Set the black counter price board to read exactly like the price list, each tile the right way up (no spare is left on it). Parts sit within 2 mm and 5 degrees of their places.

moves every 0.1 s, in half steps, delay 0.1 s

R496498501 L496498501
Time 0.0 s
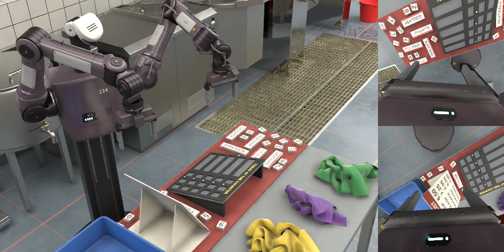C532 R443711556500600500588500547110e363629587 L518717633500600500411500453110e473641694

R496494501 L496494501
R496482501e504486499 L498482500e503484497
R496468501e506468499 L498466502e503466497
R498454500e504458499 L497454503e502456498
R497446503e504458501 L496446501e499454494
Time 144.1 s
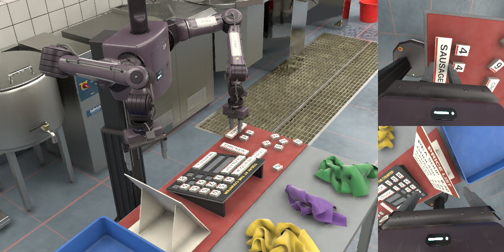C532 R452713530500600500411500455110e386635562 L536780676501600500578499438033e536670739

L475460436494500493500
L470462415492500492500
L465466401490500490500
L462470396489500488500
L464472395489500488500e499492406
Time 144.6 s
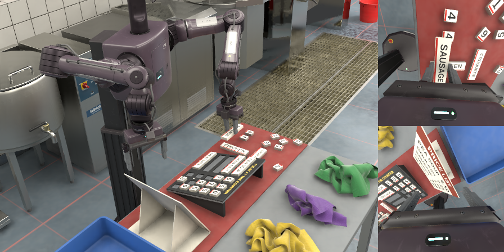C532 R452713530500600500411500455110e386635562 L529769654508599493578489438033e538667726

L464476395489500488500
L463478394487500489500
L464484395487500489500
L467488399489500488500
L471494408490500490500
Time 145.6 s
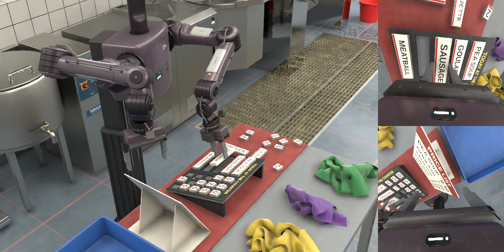C532 R452713530500600500411500455110e386635562 L516768607524594478574467442033e529671684

L500508502
L498502502
hold
hold
hold
L500508498498498500500
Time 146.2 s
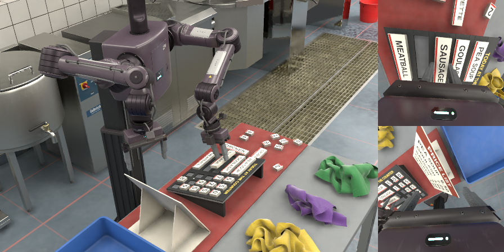C532 R452713530500600500411500455110e386635562 L517770607525594478574467441033e529672683

L499516494
L497516497
L500512500
L501508504
L500504508502500502500
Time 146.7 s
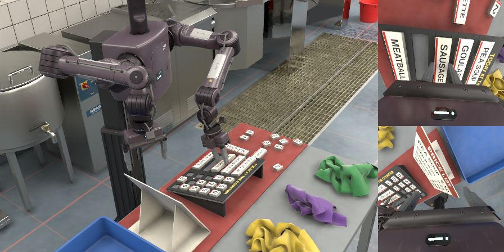C532 R452713530500600500411500455110e386635562 L517774606525594477575467442033e528675682

L501506506510500506500
L500508502512500508500
L500506500508498506500
hold
L500502502
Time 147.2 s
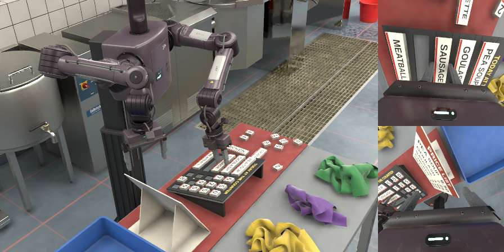C532 R452713530500600500411500455110e386635562 L517775606520597484576474441033e527675679

hold
L498498502
hold
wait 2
L498500502500500500510
L498500502500500500505
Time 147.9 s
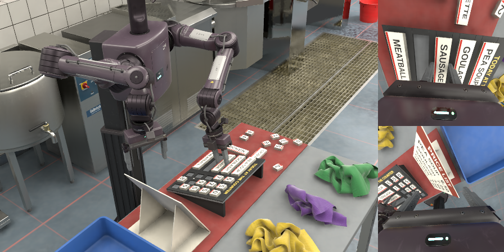C532 R452713530500600500411500455110e386635562 L517775606520597484577474441033e527675679

hold
hold
hold
hold
L498496502
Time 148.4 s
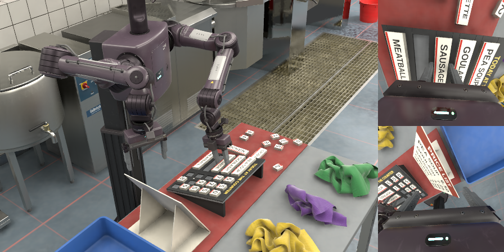C532 R452713530500600500411500455110e386635562 L517775606520597484577475441038e527675679

L497490505
L497480507500500500507
L500464510498494502500
L510448516499484504500
L534454525500470510500
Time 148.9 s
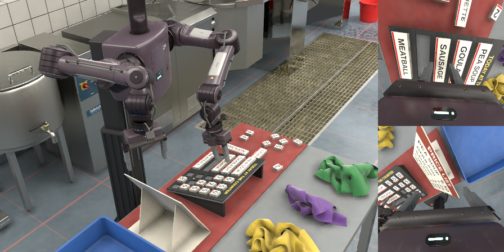C532 R452713530500600500411500455110e386635562 L517769607519597484579475444045e528673681

L559472536502458516500
L578490546504452516500
L585500550503452514500
L588506554503456514500
L589510558505458511500e511506532
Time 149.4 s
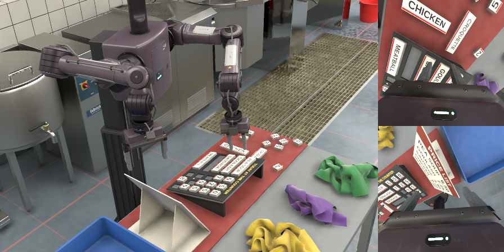C532 R452713530500600500411500455110e386635562 L536764618511599492597488480045e533672692

Re503500497 L588514562504460509500e508492525
L590514563504462509500
L593514565506464507500
L591518567506466507500
L589520568505468505500
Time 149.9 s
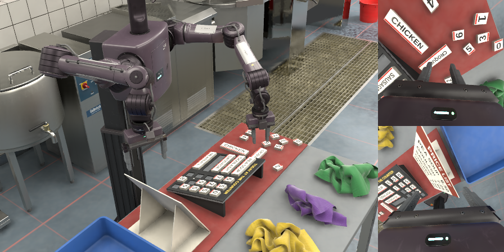C532 R452713530500600500411500455110e386635563 L561769635503600500599497516045e536672701

L588522570507468505500
L581522566505472505500
L571522560505476503500
L558524548504482501500
L541526536502488502500
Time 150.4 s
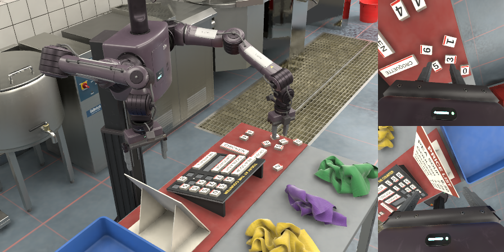C532 R452713530500600500411500455110e386635563 L584775653497600505591500542045e535679699

L521522522502492500500
L507518511
L499510504
L497502503
hold
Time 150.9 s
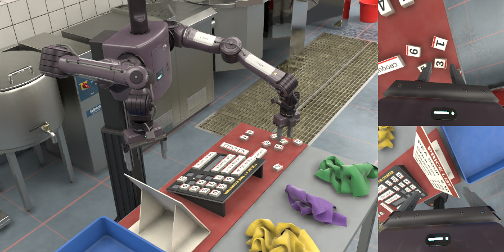C532 R452713530500600500411500455110e386635563 L588780656496600506589500546045e532685691

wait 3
L495498505
L493498506
L493498506
hold
hold
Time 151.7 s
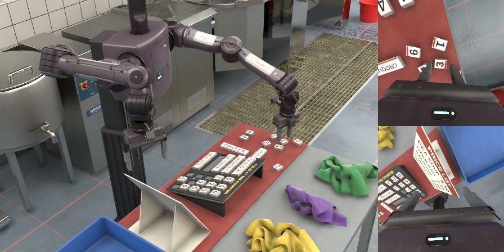C532 R452713530500600500411500455110e386635563 L588781656497600506589500546045e532685692

L495508503500502500500
L493518504
L493522504
L497516505500500498479
L497508505
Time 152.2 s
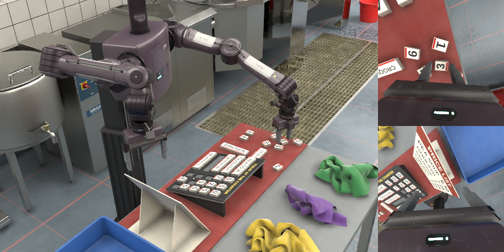C532 R452713530500600500411500455110e386635563 L588784656497600507589500546045e531688690

L495502505
hold
hold
hold
L497496505
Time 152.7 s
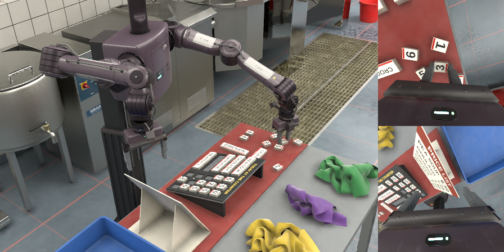C532 R452713530500600500411500455110e386635563 L588786656497600506589499546033e531688691

L495486505
L493474504
L488454503498492500500
L479440497496482499500
L460440489493466497500
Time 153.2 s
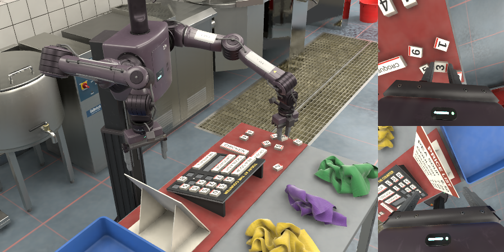C532 R452713530500600500411500455110e386635563 L586777656498600505586499551033e535681699

L441448477491452496500e518460561
L430460465488446494500e510462551
L423470458489442496500e508482533
L421478452487442499500
L423482452487444499500
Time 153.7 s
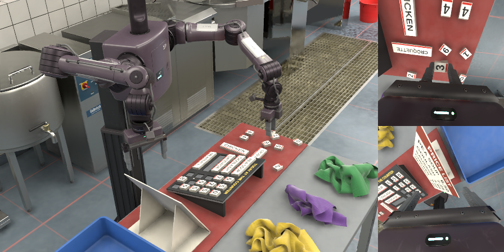C532 R452713530500600500411500455110e386635563 L570767646502600496554502584033e538674712

L421486450488446501500
L418488447488448501500
L417488443486448501500
L419490443486448503500
L419492443486450503500
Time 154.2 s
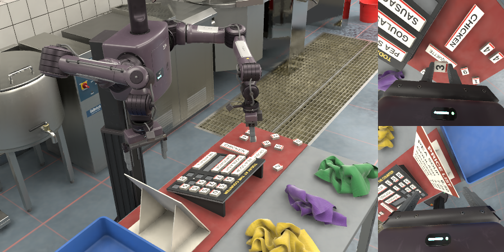C532 R452713530500600500411500455110e386635562 L548763630507599486507514599033e538678713

L416494439487454505500e492506455
L416496437487454505500e489494443
L418496437487454505500e484508438
L417498435485456506500e480520439
L417500435485456507500
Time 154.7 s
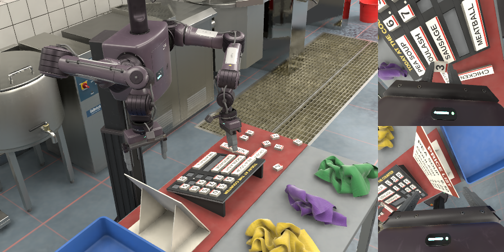C532 R452713530500600500411500455110e386635562 L526762612511597477463525589033e536681700

L417502435485458507500
L419504432485460507500
L424506435487466507500
L434510443489470507500
L456518459491478504500
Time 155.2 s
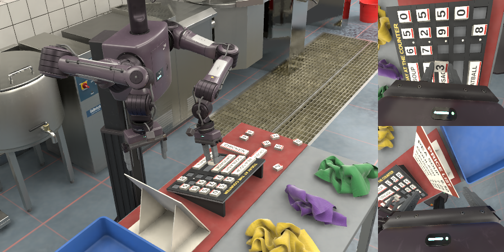C532 R452713530500600500411500455110e386635562 L504764593514594470432531566033e527688682

L475526473495486503500
L491524486
L499516496
L500508500
L500504502
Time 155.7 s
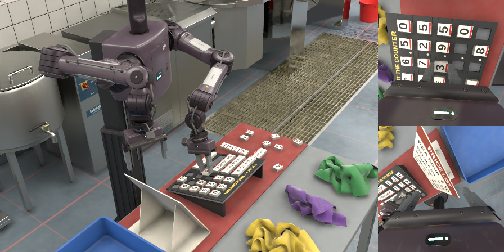C532 R452713530500600500411500455110e386635562 L500770587515594468425532558033e521693675

hold
hold
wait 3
L500498502
L502498502
hold
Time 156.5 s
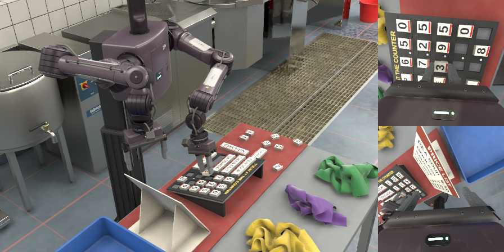C532 R452713530500600500411500455110e386635562 L500770587515594468425532558033e521693675

hold
hold
L500506500
L502514498
L502514498
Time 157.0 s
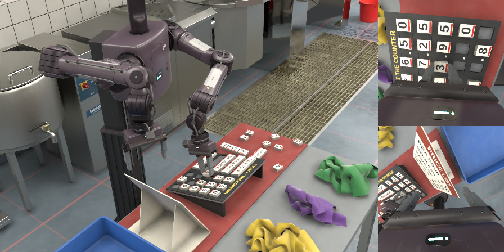C532 R452713530500600500411500455110e386635562 L501771586515594469425532558033e521693675

L502512500
L499508506502500500500
L498504509504498499500
L499506504512496499500
L500506498518496500500
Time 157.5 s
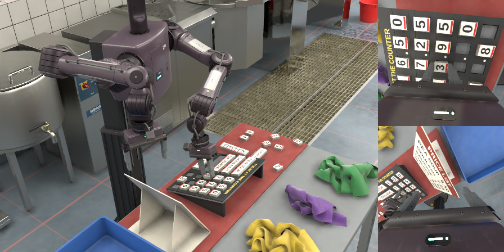C532 R452713530500600500411500455110e386635562 L501774586516594471425530559033e520694674

hold
L500500500502500500500
hold
hold
L500500502500500500510
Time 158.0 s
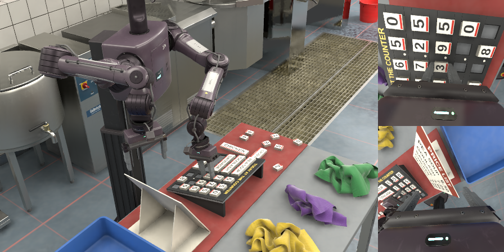C532 R452713530500600500411500455110e386635562 L501775586516596479424526560033e515693669

L500500502500500500505
hold
hold
L498496502
L495486505
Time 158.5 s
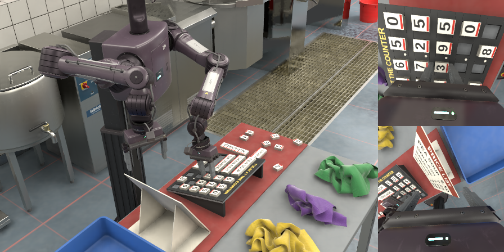C532 R452713530500600500411500455110e386635562 L502775586516596479424526560038e515693669

L494476510500502498508
L499470523502510498500
L508468537505520497500e524474517
L523476554509534494500e537454528
L535486570512548491500e543438537
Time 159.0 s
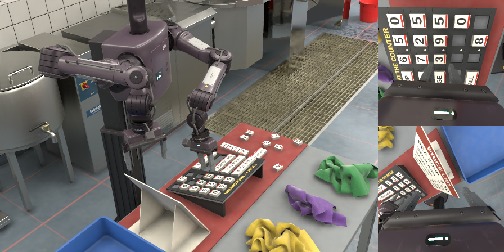C532 R452713530500600500411500455110e386635562 L502768591516597479432526569043e519690672

L541494579514556491500e543436545
L543498582514558491500
L544502584515558493500
L544506584515560493500
L543510582513560493500
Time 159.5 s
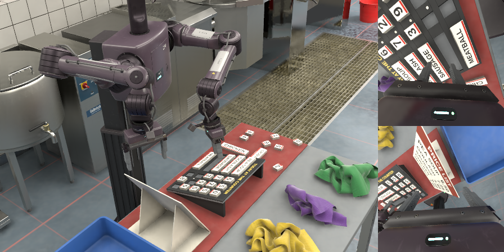C532 R452713530500600500411500455110e386635562 L514768613514598484480518596046e531676686

L545512582513558493500
L545514580513558493500
L543516578513558495500
L539520573511554495500
L536522566509548496500
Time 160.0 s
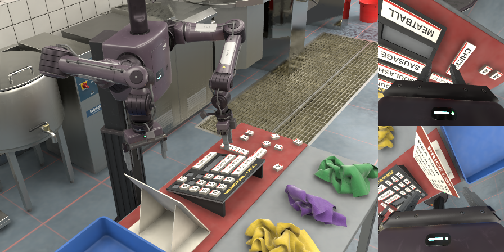C532 R452713530500600500411500455110e386635562 L526772635512599489535506593046e537671704

L530526551508538498500
L521528536506528499500
L509526521504514499500
L502520508
L500510502500500498500
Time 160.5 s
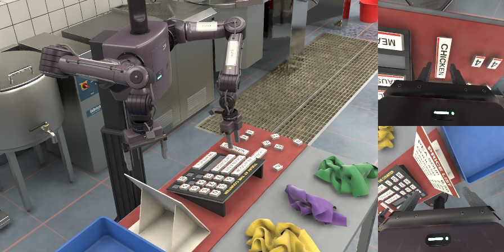C532 R452713530500600500411500455110e386635562 L532780645511599492559500581046e538671712

hold
hold
L501508504
L503518505
L501522504
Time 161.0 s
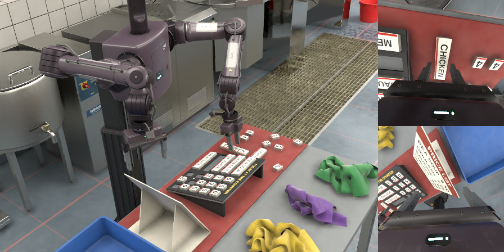C532 R452713530500600500411500455110e386635562 L532783646512599492559500581046e538673712

L500518502500502500478
L498510502
L498502502
hold
hold
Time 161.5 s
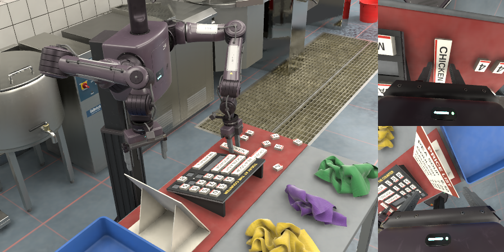C532 R452713530500600500411500455110e386635562 L532785646511599492559500580036e538675712

hold
L498496502
L498488502
L498474500
L496454499500506500500
L490440494500514498500
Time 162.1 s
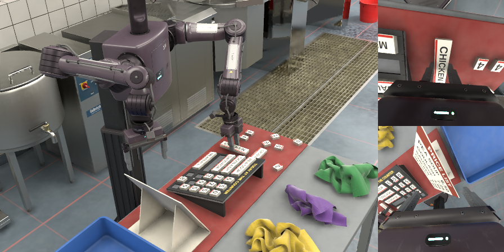C532 R452713530500600500411500455110e386635562 L532783645511599492560500580033e538673712

L477438481499532496500
L467446471498552492500
L461460464498564490500
L458470458497566488500
L458478458497568486500e490474463
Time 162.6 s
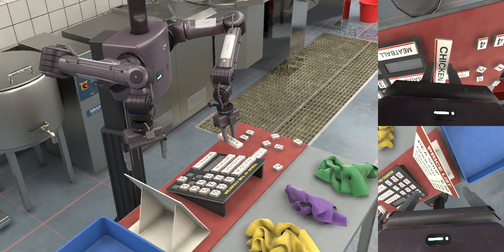C532 R452713530500600500411500455110e386635562 L526768639513598486585497553033e537663710

L458482458497568486500e487474460
L458488460498566484500e486480458
L458492460498568482500e484484457
L458496458497568480500e481484453
L460502458497564480500
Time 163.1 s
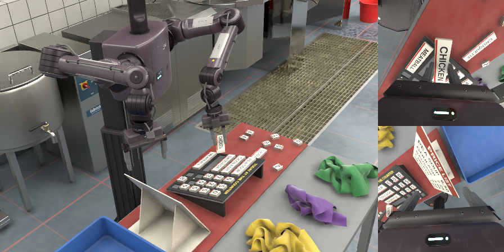C532 R452713530500600500411500455110e386635562 L515764626515596476598483491033e534657699

L464508461498558482500
L472514467498550484500
L482524475499536486500
L492530483500522492500
L498526492499510496500
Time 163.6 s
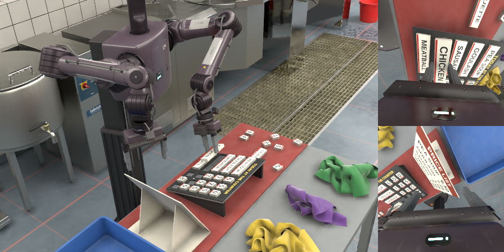C532 R452713530500600500411500455110e386635562 L507768616516593467577468445033e529657687

L502518498
L500510502
L500502502
hold
hold
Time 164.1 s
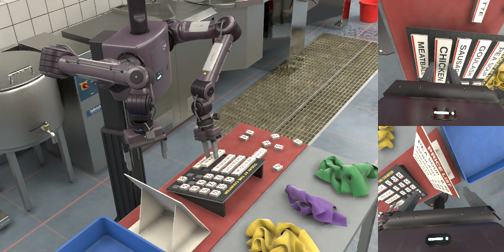C532 R452713530500600500411500455110e386635562 L507773614516593466574466442033e529660685

L500508500
L502518500
L502518500
L502512500500500500500
L501508506502500502500
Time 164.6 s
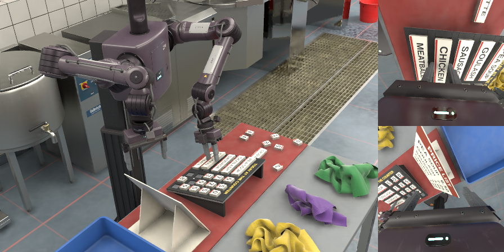C532 R452713530500600500411500455110e386635562 L507776614516593467574466442033e529662684

L498504509505500503500
L499504504507500505500
L500506502512498508500
L500504502
L500502502
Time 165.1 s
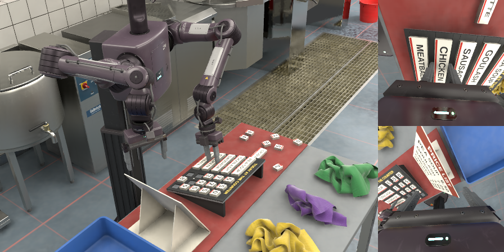C532 R452713530500600500411500455110e386635562 L508778614512595473576473440033e528663683

L500502502500500500500
hold
L500498502
hold
hold
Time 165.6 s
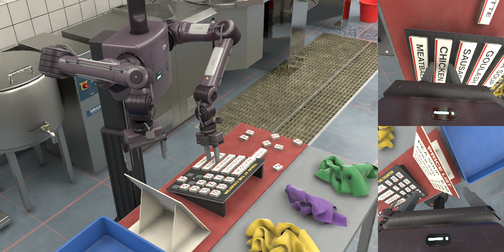C532 R452713530500600500411500455110e386635562 L508778614511596473576474440033e528663683

hold
L498500502500500500510
L498500502500500500505
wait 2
L498498502
L497492505
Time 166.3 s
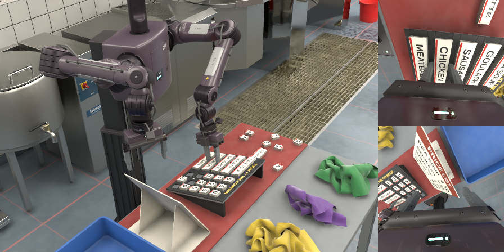C532 R452713530500600500411500455110e386635562 L508778614511596473576474440038e528663682

L495482507500500500508
L505472513498494502500
L517466521498488502500
L539472534497478507500
L562480545496468509500
